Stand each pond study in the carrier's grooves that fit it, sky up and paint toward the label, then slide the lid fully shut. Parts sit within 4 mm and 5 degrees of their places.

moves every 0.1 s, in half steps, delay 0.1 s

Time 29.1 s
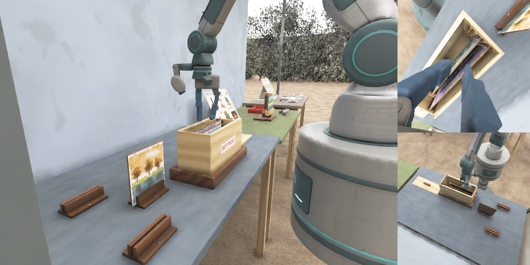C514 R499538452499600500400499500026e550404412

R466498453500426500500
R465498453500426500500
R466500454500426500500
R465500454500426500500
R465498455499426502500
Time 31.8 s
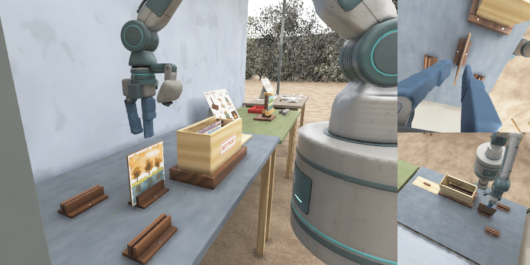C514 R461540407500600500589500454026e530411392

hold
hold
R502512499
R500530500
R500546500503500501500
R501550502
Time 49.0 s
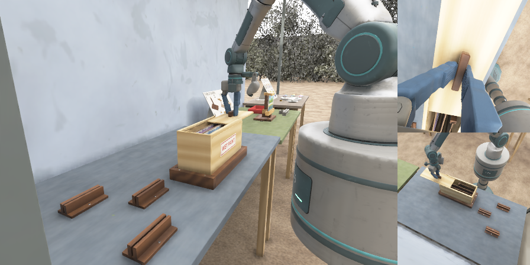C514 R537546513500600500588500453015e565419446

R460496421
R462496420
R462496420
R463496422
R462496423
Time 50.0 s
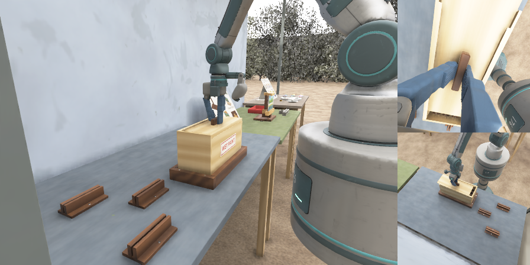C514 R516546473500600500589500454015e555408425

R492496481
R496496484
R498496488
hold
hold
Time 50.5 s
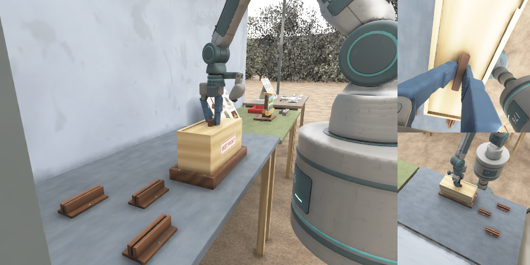C514 R514546468500600500589500454015e553408423

R502498495500500500513
R503498494
hold
R504494495
R504480498
R504462498
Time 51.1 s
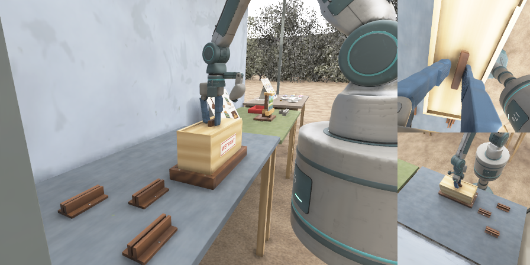C514 R514546467500600500589500454028e554407423

R504440498
R502426499
R500414500
R499412498
R499426498
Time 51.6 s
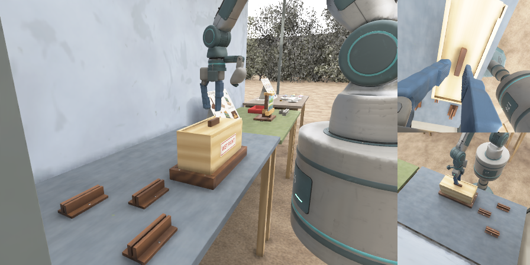C514 R514530468500600500589500454028e560401415

R501450497
R502474499
hold
hold
hold
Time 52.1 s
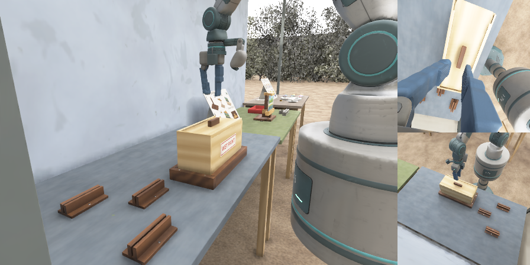C514 R514518468500600500589500454028e565397411

R501498497
hold
hold
R501500497
hold
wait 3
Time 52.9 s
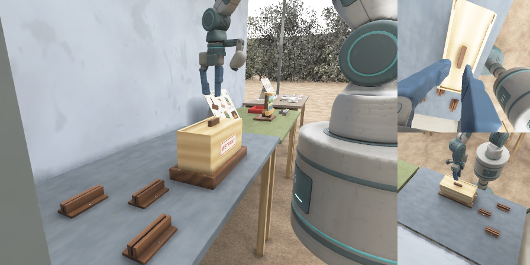C514 R514519468500600500589500454028e564398411

hold
hold
hold
hold
hold
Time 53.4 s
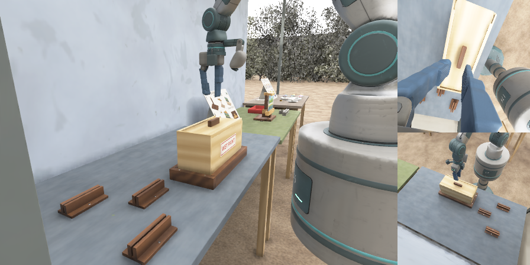C514 R514519468500600500589500454028e564398411

done
